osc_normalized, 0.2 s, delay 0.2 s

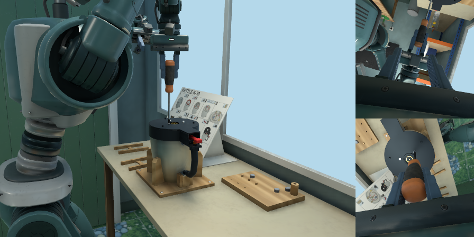R 340 17 1145, 0 0 -100, -98 20 0, 29. L 351 201 1230, -18 -87 -46, 98 -16 -9, 46. Base. Camera -63 -829 1207, 45 87 -21, 89 -46 1

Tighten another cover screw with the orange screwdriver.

[0.003, -0.004, 0.004, 0.007, 0.000, 0.657, 1.00, 0.000, 0.000, 0.000, 0.000, 0.000, 0.000, 0.15, 0.000, 0.000, 0.000]
